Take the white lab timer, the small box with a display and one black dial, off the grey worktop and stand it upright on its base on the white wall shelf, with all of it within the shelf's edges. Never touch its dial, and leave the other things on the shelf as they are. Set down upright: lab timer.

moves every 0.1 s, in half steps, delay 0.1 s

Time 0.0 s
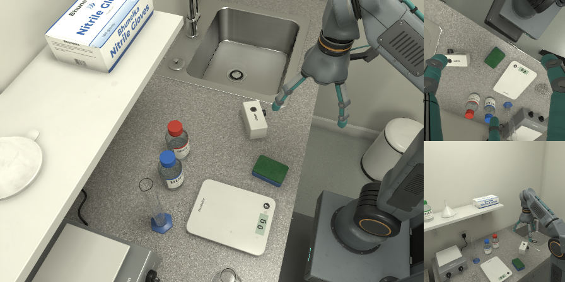C556 R556632369500600500467500405142t500418647i571541647m429541647e613613338

hold
Rt500498499i502501499m498501499
Rt500490495i509505495m491505495
Rt500481488i518510489m482510489
Rt500475482i522513484m478513484
Ri517510486m483510486
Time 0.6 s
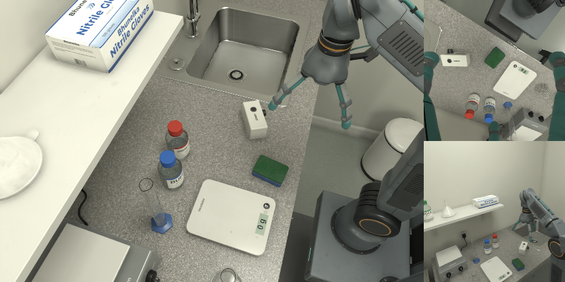C556 R556632369500600500467500405142t500405639i582547641m418547641e613613338

hold
hold
Ri502501498m498501498
Rt500501500
R500502506499502501500
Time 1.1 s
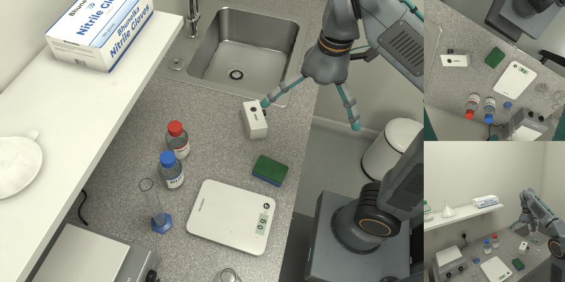C556 R556632369500600500467500405142t500391627i595555629m405555629e613613338

R498508514495504503500i499500500m501500500
R498522530491512508500t500501501i497499502m503499502
R497536548482520514500t500505504i492496507m508496507
R498550565474534523500t500503502i497498503m503498503
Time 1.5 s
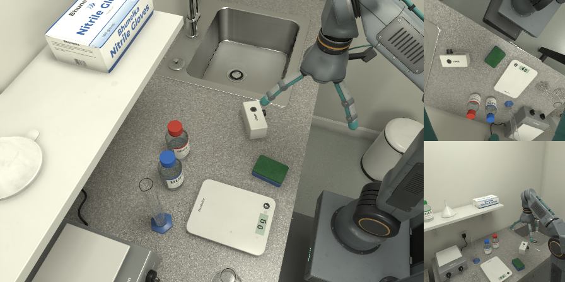C556 R556634371498600497464496407142t500392628i593554630m407554630e613613339

R500560575468546530500t500509506i489493509m511493509
R502568582462560536500t500502502i501500499m499500499
R502572582457570542500t500508505i493496505m507496505
R502576582453578547500t500502502i501500498m499500498
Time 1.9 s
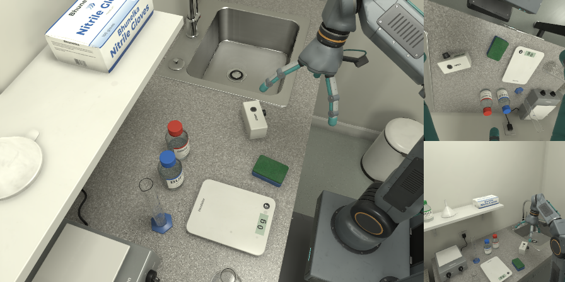C556 R555644382480596482445474420142t500399633i587550636m413550636e615613339

R502578582448584547500t500503503
R502580579440588546500t500497498i497498501m503498501
R502582579433592542500t500501500i490495506m510495506
R499584577425590543500t500504503i496498503m504498503
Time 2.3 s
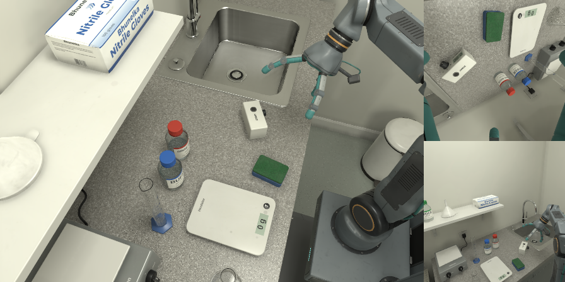C556 R554657396444578471429437470142t500400634i583548637m417548637e617613340

R499586574417588539500t500508505i491495505m509495505
R496588571410584538500t500502502i502501499m498501499
R493588568406578537500t500500501i498499502m503499502
R488588559404570535500t500506503i489494505m511494505
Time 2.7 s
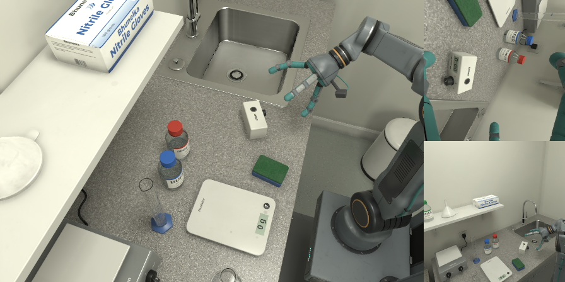C556 R553669406420553473441424526142t500406638i579545640m421545640e616614347

R483584549408562531500t500502501i498499501m502499501
R481574534421546526500t500500501i504502497m495502497
R481556521437532519500t500497499
R485536511460518512500
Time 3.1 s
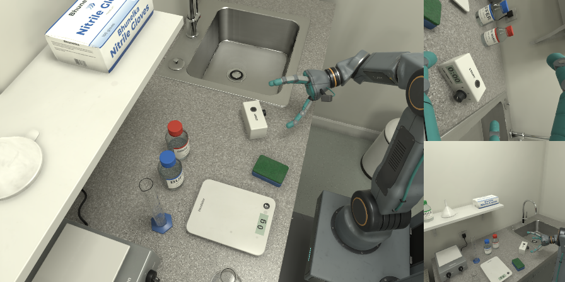C556 R550681414406527482469441575142t500407640i577545641m423545641e616616361

R490518505478508507500i503502499
Rm499501500
hold
hold
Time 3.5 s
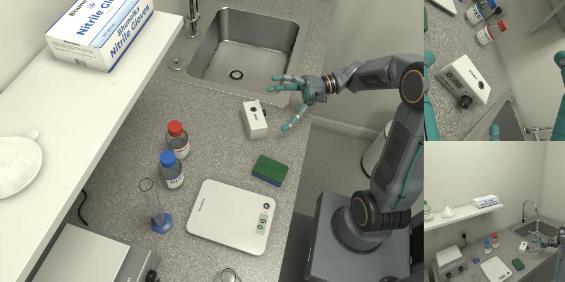C556 R549684415404521483475451584142t500406639i582547639m418547639e615618367

R499500499
R491506498
R484514497t500501501i498499501m502499501
R470524495t500504502i494496503m506497503
R460532494t500505503i495497503m505497503
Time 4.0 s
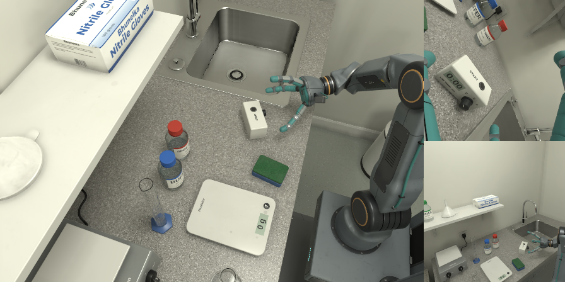C556 R548685414404521483475451584142t500406640i581547639m419547639e615618368

R453538493t500504503i497498503m503498503
R451538492t500503502m501499502
R451536492t500503502i498499502m502499502
R456532493t500509504i491495504m509495504
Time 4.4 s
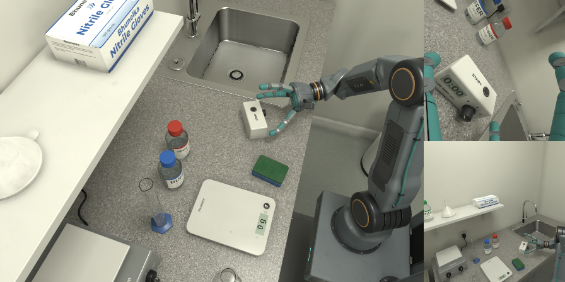C556 R540691413404520483475451584142t500411643i578545642m423545643e612620371

R463524494t500510504i489493504m511494504
R474516496t500509503i490494503m510494503
R484508497t500506501i489494501m511494501
Rt500502499i489494500m511494500
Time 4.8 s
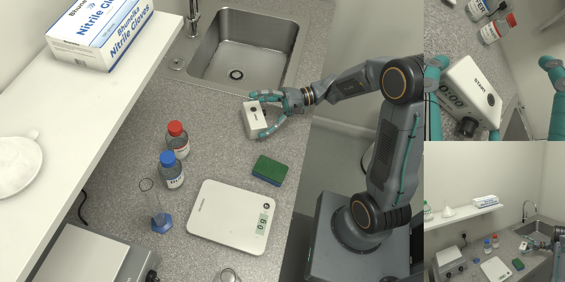C556 R535695412404521483475451584139t500422647i567538646m433539646e608621374

Rt500491497i489494500m499500500
Ri490494500
Ri489494500
Ri489494500
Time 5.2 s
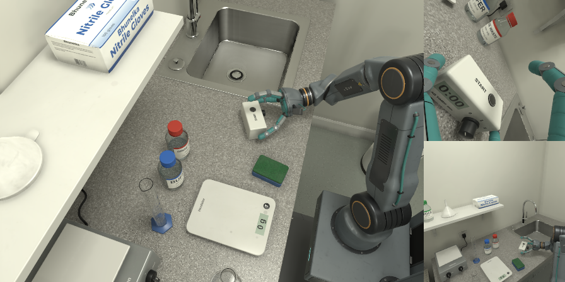C556 R534695412404521483475451584133t500415644i554531647m434538646e608622374

Ri490494500
Ri490494500
Rt500513504i496498500m507496502
Rt500521505i489494499m517490503
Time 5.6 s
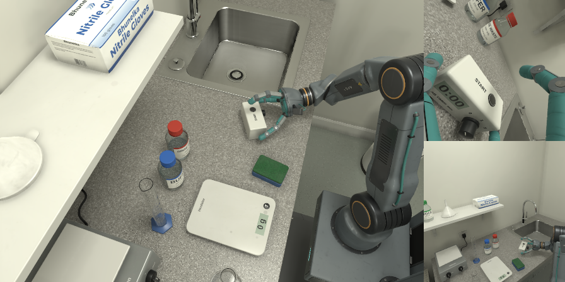C556 R534695412404521483475451584125t500413644i542524647m433538646e608622374

Rt500527505i483490496m526485503
Rt500521503i482490496m526484502
Ri488493497m524480503
Ri496497500m519477503
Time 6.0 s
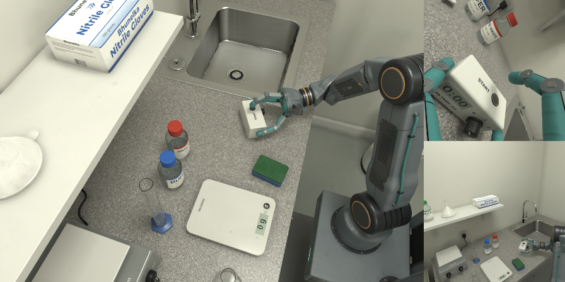C556 R534695412404521483475451584099t500428647i526515643m442542647e608622374

Rt500514503m517475503
hold
hold
hold
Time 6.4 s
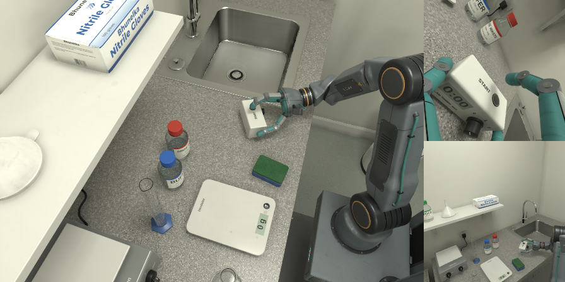C556 R534695412404521483475451584100t500425647i524513644m442542647e608622374

Rm517474503
hold
R500496500
hold
Rt500518503m518473502
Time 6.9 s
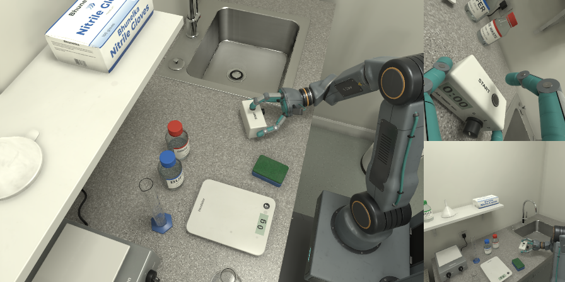C556 R534695412404521483475451584100t500425647i524513644m441541647e608622374

hold
hold
R500494500
R501480499e501482499
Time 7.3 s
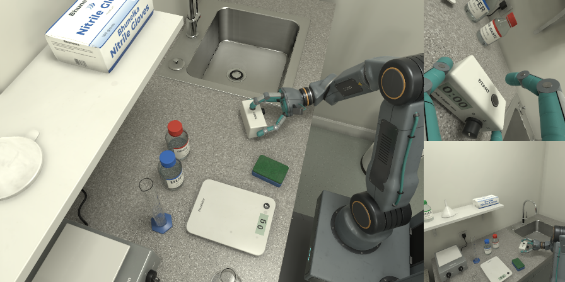C556 R534695412404521483475451584100t500426646i524513644m439541646e608621374

R501462499e500464497
R501442499e501446496
R500434500e501440493
R500434500e501440493
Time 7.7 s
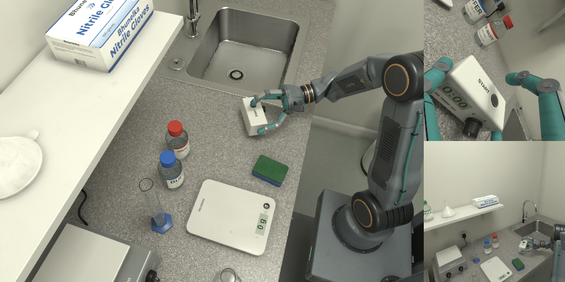C556 R534690412404521483475451584100t500426646i524513644m439541646e608617374

R499446499e499444501
R499464499e498460509
hold
R500494500
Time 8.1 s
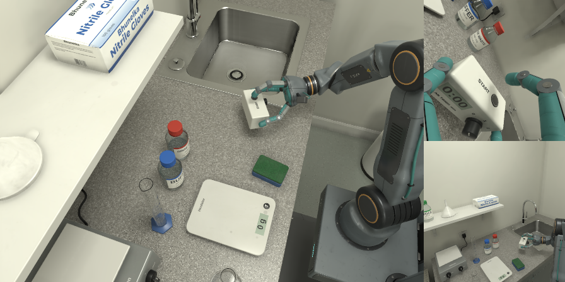C556 R534682412404521483475451584100t500426646i524513644m439541646e608609373

Rm519473503
hold
hold
R499486499500504500500
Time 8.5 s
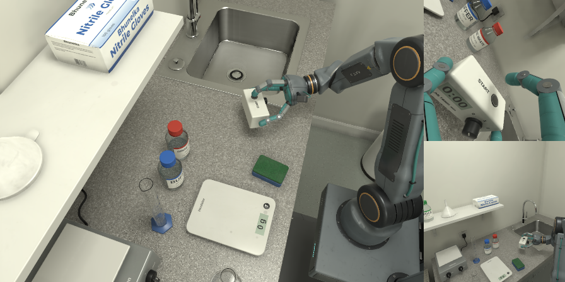C556 R534681412404521483475451584100t500426646i524513644m439540646e608608374

R498470496500506500500
R495442493500512500500
R494416489500514500500
R488388484501516499500
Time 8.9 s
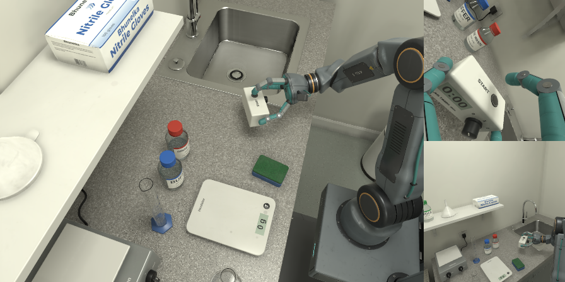C556 R534678412403521486477451584100t500426646i524513644m439540646e609606370

R483366477501516499500m520472503
R477350469501516499500
R469340462500516500500
R462338453500514500500
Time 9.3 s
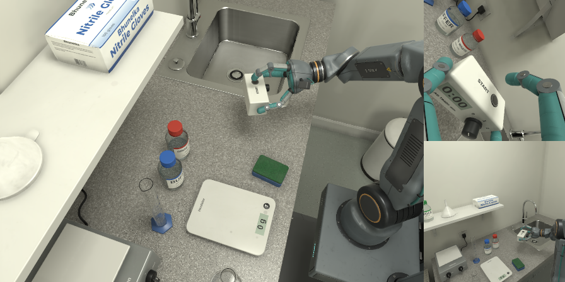C556 R532659409403522494484451586101t500426646i524513644m438540646e613601352

R457338446500512500500
R450344439500510500500
R444348434500508500500
R436356427
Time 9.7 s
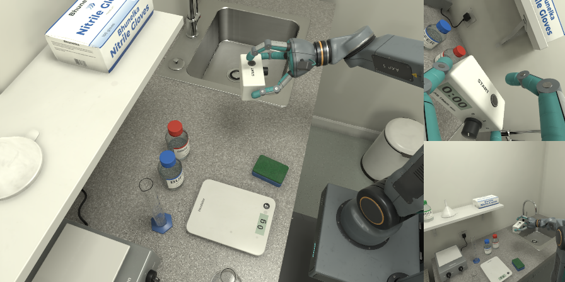C556 R525635402403523501489451587101t500425646i524513644m438540646e619599333

R430362422497504500500
R421370417
R415376411
R408386408500500500500
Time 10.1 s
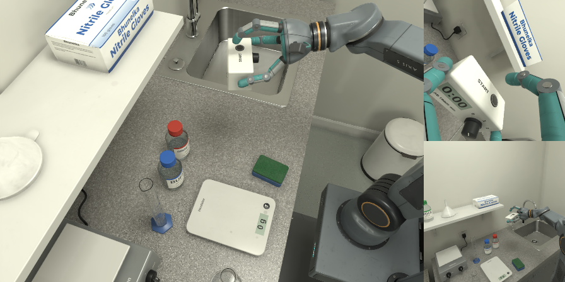C556 R515613390403524503491452587101t500425646i524513644m438540646e625600327

R401394404501498501500
R394406403
R387416402500496503500
R379428401499496504500
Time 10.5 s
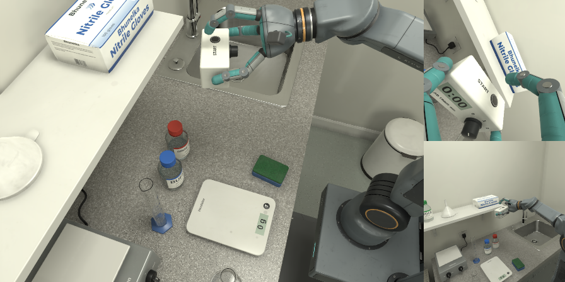C556 R500597375403524503491451587101t500425646i524513644m438540646e625599332

R374440401499496504500
R370452403499496504500t500516504
R367464406
R367476411499498504500
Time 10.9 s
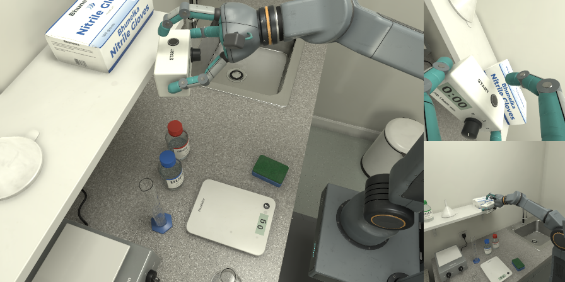C556 R481586360403523502490451587101t500425646i524513644m438540646e612599338

R369488418
R375498429500500503500
R385508440
R397516454
